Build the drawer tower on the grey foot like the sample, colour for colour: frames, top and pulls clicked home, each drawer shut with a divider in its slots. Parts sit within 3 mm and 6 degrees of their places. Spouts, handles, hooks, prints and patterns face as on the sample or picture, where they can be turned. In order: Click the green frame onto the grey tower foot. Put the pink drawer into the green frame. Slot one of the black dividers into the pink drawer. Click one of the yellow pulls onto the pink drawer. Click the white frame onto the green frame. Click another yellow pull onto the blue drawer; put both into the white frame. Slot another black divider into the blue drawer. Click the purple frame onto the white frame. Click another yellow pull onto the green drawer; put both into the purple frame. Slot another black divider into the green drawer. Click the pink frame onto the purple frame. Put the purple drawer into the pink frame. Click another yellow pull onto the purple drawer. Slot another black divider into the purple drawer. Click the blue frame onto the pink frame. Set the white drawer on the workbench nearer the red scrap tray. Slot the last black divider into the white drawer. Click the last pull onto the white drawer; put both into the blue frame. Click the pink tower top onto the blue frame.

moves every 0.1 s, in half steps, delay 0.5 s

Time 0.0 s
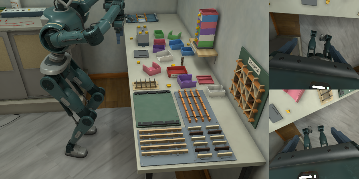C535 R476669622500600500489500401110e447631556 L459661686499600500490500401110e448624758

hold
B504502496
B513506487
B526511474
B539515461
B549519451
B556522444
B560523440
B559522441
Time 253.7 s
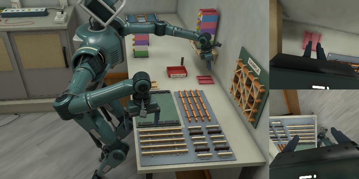C535 R504679437499600500403500474110e434650437 L619716605526597501503500400017e541660643

hold
L501510503
L503522504
L503538504501502503500
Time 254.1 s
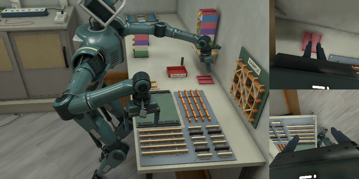C535 R504679437499600500403500474110e434650437 L619718605526597501503500400017e541661643

L503546504
L503552504
L501550503
L500542500
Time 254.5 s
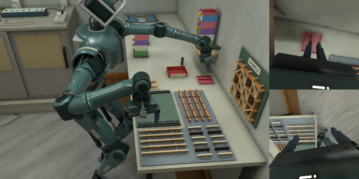C535 R504679437500600500403500474110e434650437 L620721606526597501503500400017e541663643

L500530500
L501518498
L500510500
L500504500
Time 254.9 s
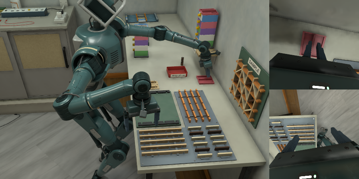C535 R504679437499600500403500474110e434650437 L620731606525597501502500400017e540667640

hold
L500500500500500500489
hold
hold
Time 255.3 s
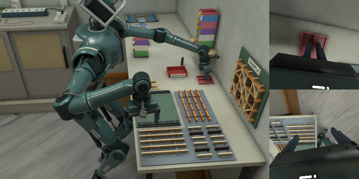C535 R504679437499600500403500474110e434650437 L620735606525597501502500400017e540669639

hold
hold
L500500500500500500497
hold
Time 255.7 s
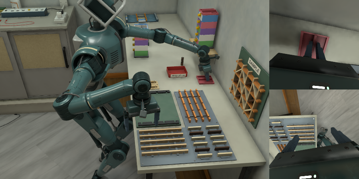C535 R504679437499600500403500474110e434650437 L620736606525597501502500400007e540670639

hold
L500480500
L500458500
L499420502e505458521
L496392503e506444523
L495372506
L489368508
L483368511
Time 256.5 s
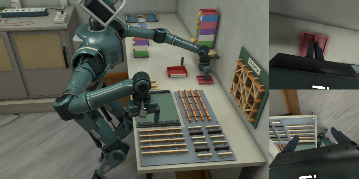C535 R504679437499600500403500474110e434650437 L620733606525597501502500400007e540668640

L475368514
L457380522e487444543
L437396537
L413436554
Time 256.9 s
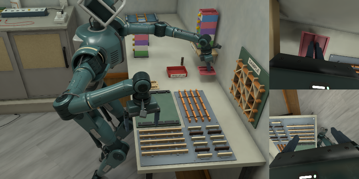C535 R504679437499600500403500474110e434650437 L619714607525597501502500400007e541659644

L396474565
L386494571
L384496574
L386496575e413504597
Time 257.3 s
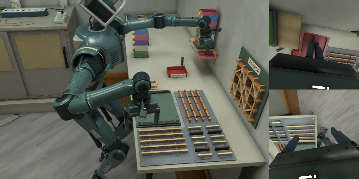C535 R504679436499600500403500474110e434650437 L612684611525597501502500400007e538645655

L387494578
L390494580
L391494583
L394496585
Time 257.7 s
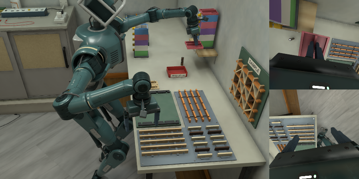C535 R504679437499600500403500474110e434650437 L594677622526597501502500400007e529646672

L394494589
L398494591
L400492595
Re500502500 L406492597e361522515
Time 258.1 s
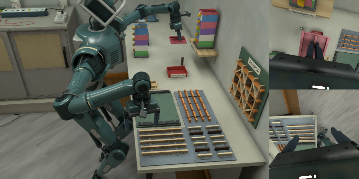C535 R504679437499600500403500474110e434650437 L570676639526597501502500400007e509647691

L408490601e368528503
L414492604e371520491
Re498500499 L420492609e369492478
Re498500499 L426490610500502500500e380472471
